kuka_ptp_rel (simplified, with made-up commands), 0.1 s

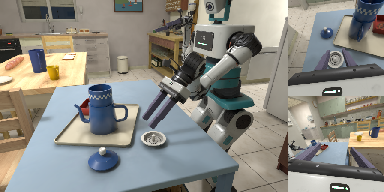R joints -8 48 93 143 -65 91 26, 287 -349 1202, 91 38 -19, 32 -90 -31, 128. L joints 43 -8 42 110 -13 -102 142, 558 440 920, 65 11 -75, 17 -99 0, 52. Torso joints 318. Camera 690 1012 1254, -18 -91 -38, -98 20 0

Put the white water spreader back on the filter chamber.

L: PTP_REL {A1 -0.78, A2 -0.11, A3 0.74, A4 0.18, A5 0.34, A6 0.60, A7 -0.22}
